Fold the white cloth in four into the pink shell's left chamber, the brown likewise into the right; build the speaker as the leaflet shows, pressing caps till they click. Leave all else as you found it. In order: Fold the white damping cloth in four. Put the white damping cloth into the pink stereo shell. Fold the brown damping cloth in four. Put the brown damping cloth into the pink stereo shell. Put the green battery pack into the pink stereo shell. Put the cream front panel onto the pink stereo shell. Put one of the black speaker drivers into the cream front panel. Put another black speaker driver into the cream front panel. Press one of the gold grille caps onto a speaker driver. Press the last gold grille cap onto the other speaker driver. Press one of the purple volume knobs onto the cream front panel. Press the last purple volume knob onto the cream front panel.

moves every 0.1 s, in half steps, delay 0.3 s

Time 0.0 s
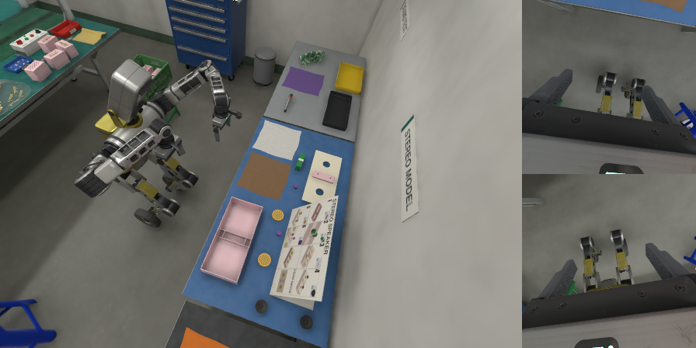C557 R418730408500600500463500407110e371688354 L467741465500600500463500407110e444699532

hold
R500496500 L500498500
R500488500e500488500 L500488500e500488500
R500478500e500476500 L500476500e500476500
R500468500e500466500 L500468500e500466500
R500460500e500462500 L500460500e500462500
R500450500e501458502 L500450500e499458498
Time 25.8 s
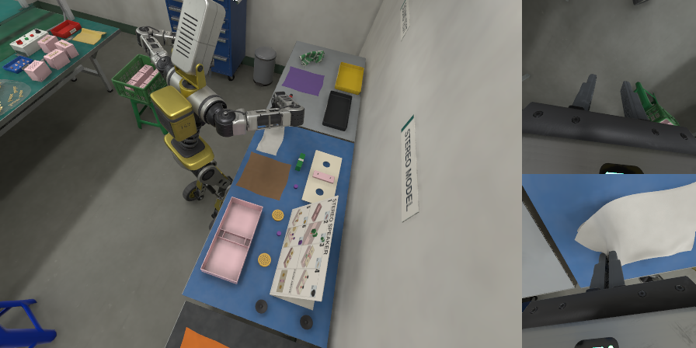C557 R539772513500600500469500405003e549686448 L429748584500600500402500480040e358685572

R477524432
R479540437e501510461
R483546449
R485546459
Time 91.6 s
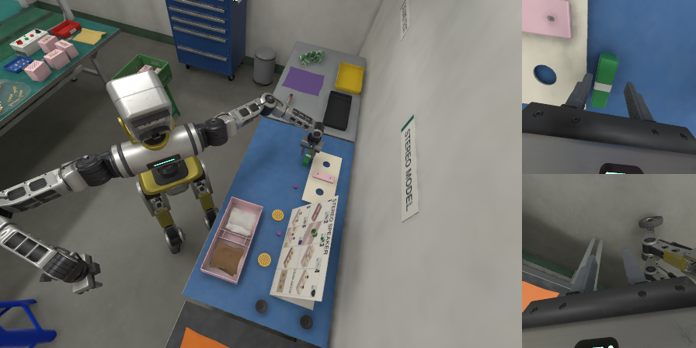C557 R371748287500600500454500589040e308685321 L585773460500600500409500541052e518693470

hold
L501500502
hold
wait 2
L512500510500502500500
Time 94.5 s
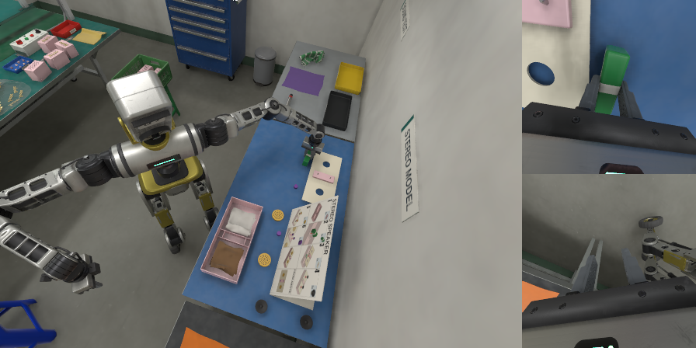C557 R371748287500600500454500589040e308685321 L589779463500600500409500542029e523695465

hold
hold
L491474486500504500500
L477452472500510500500
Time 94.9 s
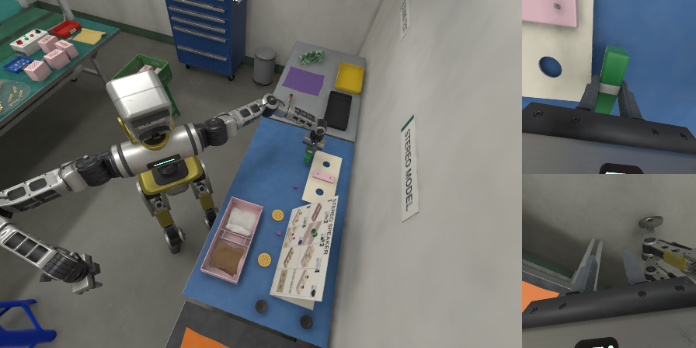C557 R371748287500600500454500589040e308685321 L588771463500600500409500542029e520693468

L459452451500516500500e462492535
L442464429500522500500
L435472420500526500500
L434474418498528501500
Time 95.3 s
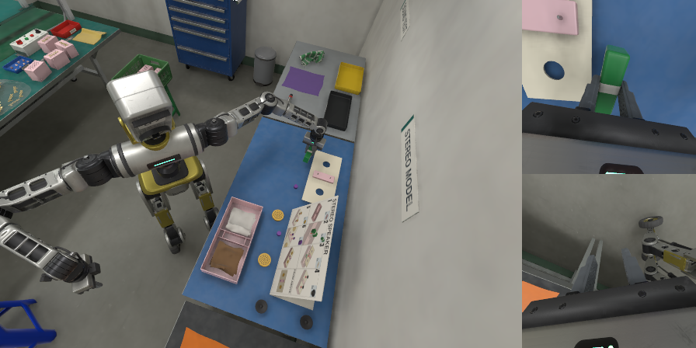C557 R371747287500600500454500589040e308685321 L586766460500600500411500545029e518691471

L434478418499528503500e486496509
L434480418499528503500e493500505
L434482418498528501500e500496500
L432484418501528502500e507498495
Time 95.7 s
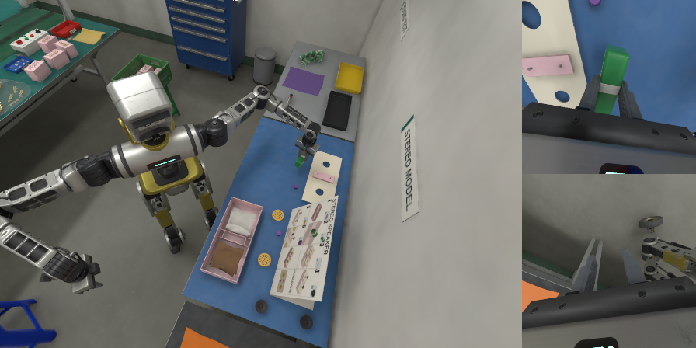C557 R371747287500600500454500589040e308685321 L573759443501600500421501561029e510689477

L431484416501528502500e514500491
L433486416498528501500e523500481
L433488416498528501500e527498480
L433492416498528501500e537500467
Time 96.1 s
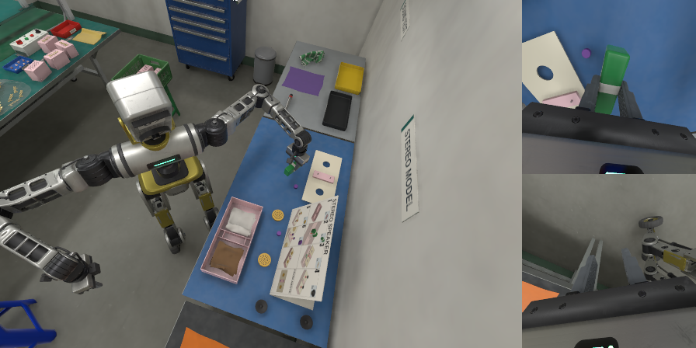C557 R371748287500600500454500589040e308685321 L558755425500600501436500577029e510688478

L433494416501528502500
L433496416501528502500
L434498418498528501500
L434500418498528501500
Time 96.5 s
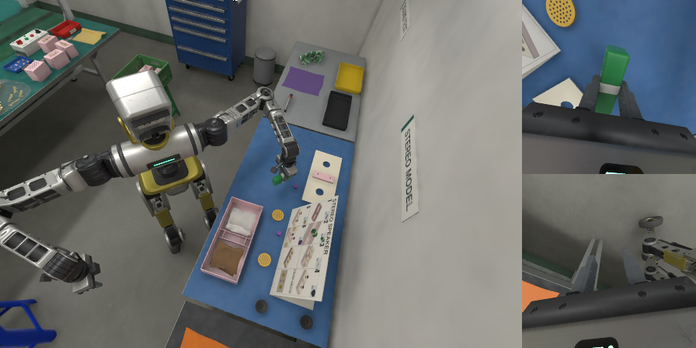C557 R371747287500600500454500589040e308685321 L543753406501600500454500589029e516688473

L433502416500526500500
L433504416500528500500
L432506418498528501500
L432508418498528501500
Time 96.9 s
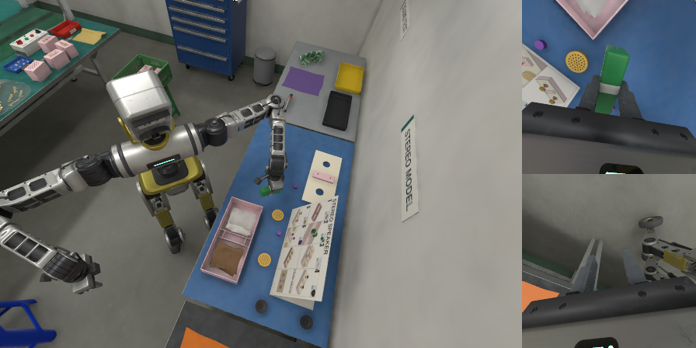C557 R371748287500600500454500589040e308685321 L528752388500600500474500597029e528687459

L434512418501528502500e532498378
L434514418501528502500e520496374
L434512418498526501500e506502376
L435514420498526501500e494506379
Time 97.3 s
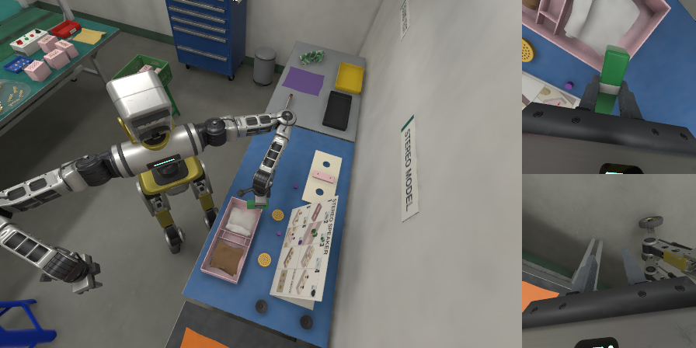C557 R371747287500600500454500589040e308685321 L513754369500600500495500600029e539687436

L437522421500528500500
L442532428500526500500
L461548452498516501500
L484556478498506501500
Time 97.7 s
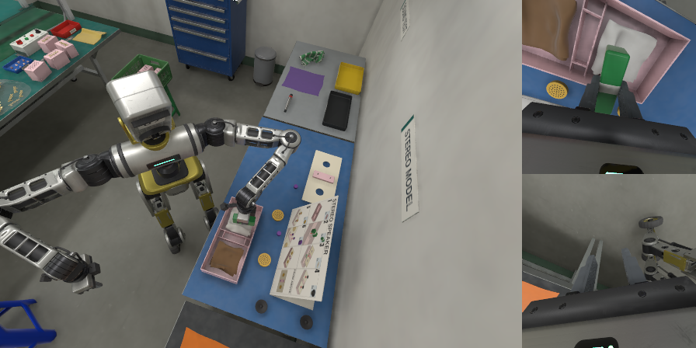C557 R371748287500600500454500589040e308685321 L500757353500600500514500599029e541687408

L496538495
hold
hold
hold
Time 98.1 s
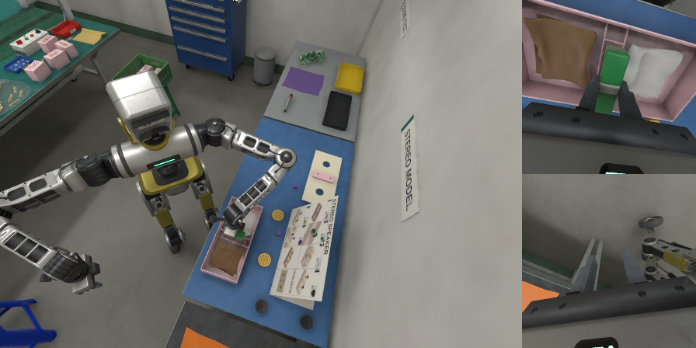C557 R371748287500600500454500589040e308685321 L490767340500600500529500596029e537693391

hold
hold
L502498499
hold
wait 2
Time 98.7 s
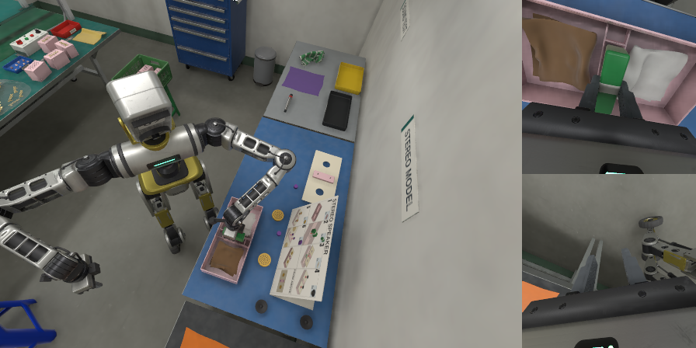C557 R371748287500600500454500589040e308685321 L490769340500600500529500596029e537694391

L499514498
L501530496
L501534496
L499532498
L500530500
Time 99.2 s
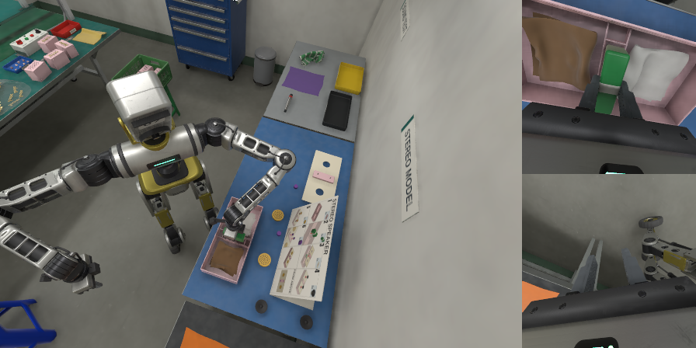C557 R371748287500600500454500589040e308685321 L490770340500600500529500596029e536694391

L500528500
L499516498
hold
hold
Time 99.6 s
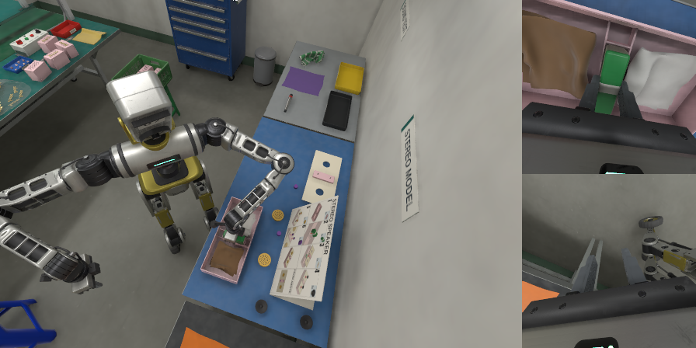C557 R371748287500600500454500589040e308685321 L490778339500600500529500596029e535698390

L500502500500500500516
L500500500
hold
hold
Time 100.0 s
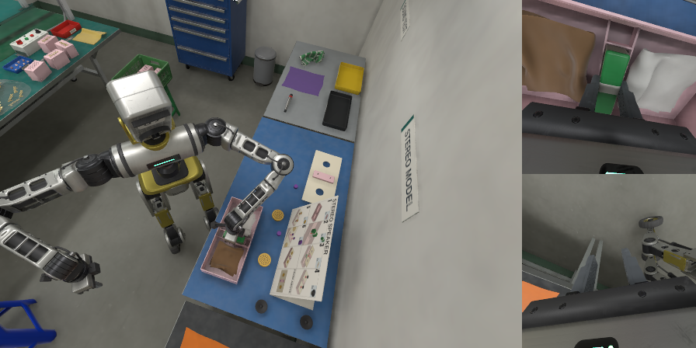C557 R371748287500600500454500589040e308685321 L490780339500600500529500596029e535699389

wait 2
L503468501500496500500e506478506
L508440505500490500500e512464517
L517442513501478502500e515470531
L524456519502468506503e515482541
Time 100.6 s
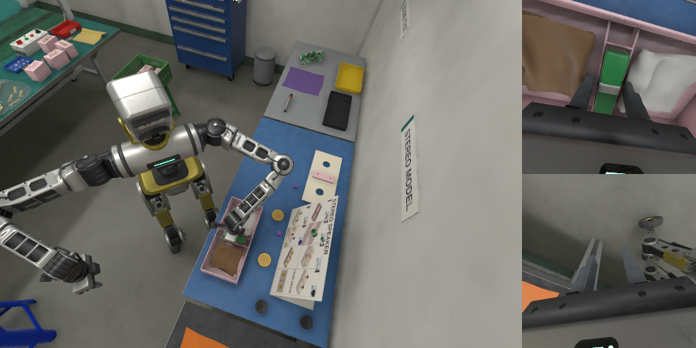C557 R371748287500600500454500589040e308685321 L490779339500600501529500596045e535699389

L529470521500464506500e515484548
L529480521500464506500
L529486521499464504500
L529490521499462504500
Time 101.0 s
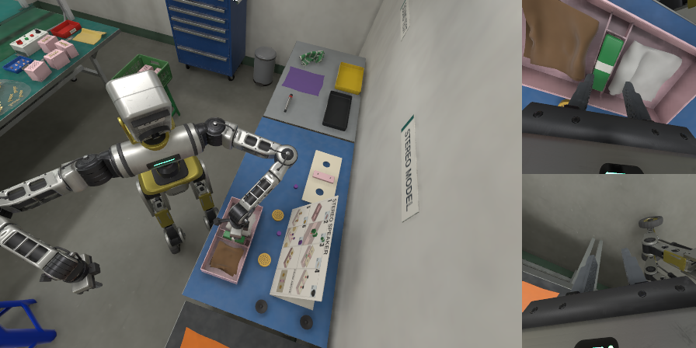C557 R371747287500600500454500589040e308684321 L494767342497600500510500599048e538693396

L529494521500462506500
L528494519500464506500
L531492521499464504503
L532494524499464503500
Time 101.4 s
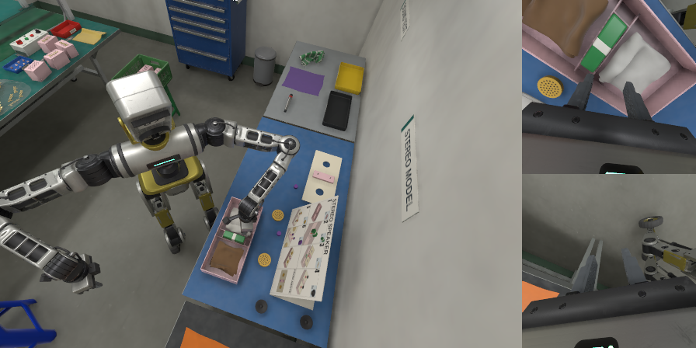C557 R371748287500600500454500589040e308685321 L501764347493600498481501598048e541691406

L536494528497464503500
L538494529498464505500
L541496532499464504500
L545498535499462503500
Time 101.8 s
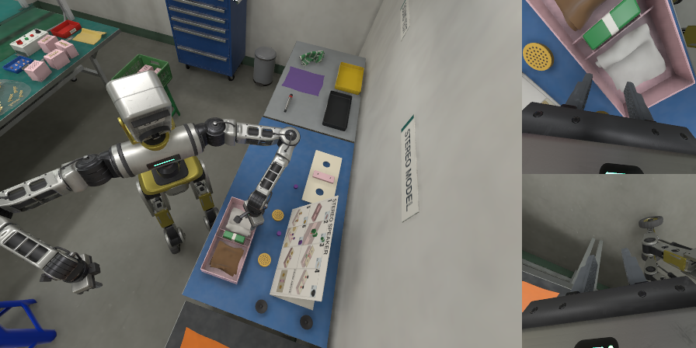C557 R371748287500600500454500589040e308685321 L508763352491599495455500589051e541690417

L548498538497462503503
L549498542497464503500
L553498547497464503500
L558498549496464501500
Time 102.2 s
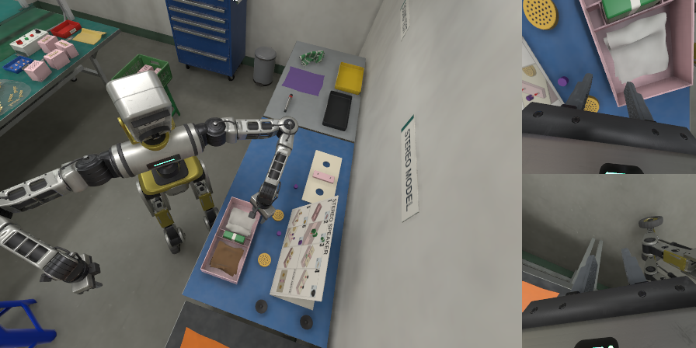C557 R371748287500600500454500589040e308685321 L517762360490599490431500572052e540689431

L561500550496464501500
L562502554498464501500
L566502559498462501503
L569502562498462501500e470496551
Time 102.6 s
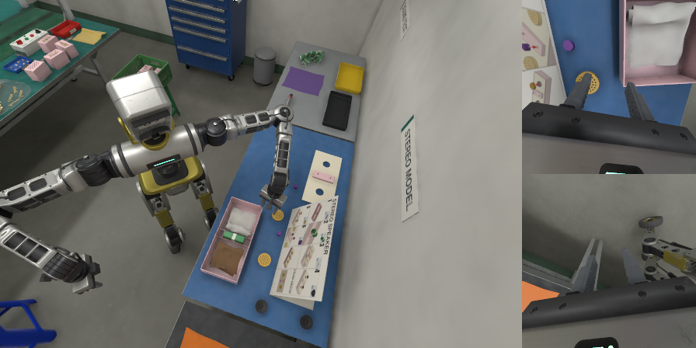C557 R371748287500600500454500589040e308685321 L530761370491598485414500551054e535688446

L573504565496464501500e469500550
L576504568496464501500e471500543
L578504569498464501500
L577506570497464499500
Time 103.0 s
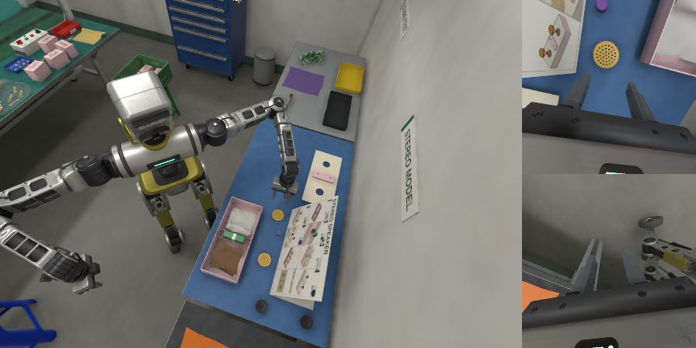C557 R371748287500600500454500589040e308685321 L545762383495598481403500524057e529686458

L576506568497462499503
L575504566497462499504
L572504563497464499500e493504509
L569506560497464499500e496508508
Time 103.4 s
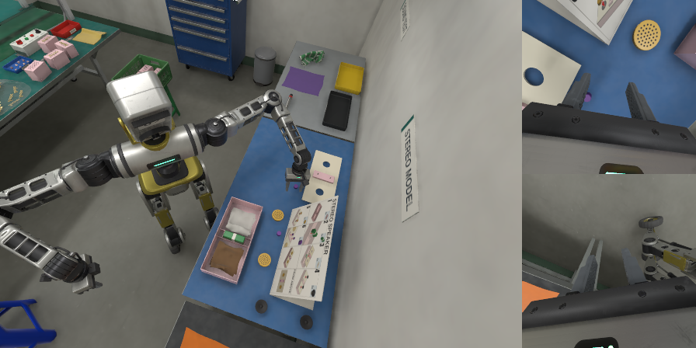C557 R371748287500600500454500589040e308685321 L562763399501597478400500496057e523685466

L567506555497462499500
L563506551497462499500
L560506548499464498503
L558504543499464496504
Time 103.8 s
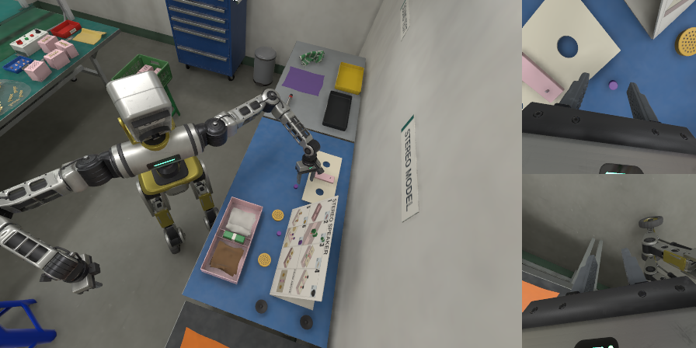C557 R371747287500600500454500589040e308685321 L576764411507597477404500471061e521686468

L553504536497462497500
L548506533497462497500
L544506527497464497500
L539506520497464497503
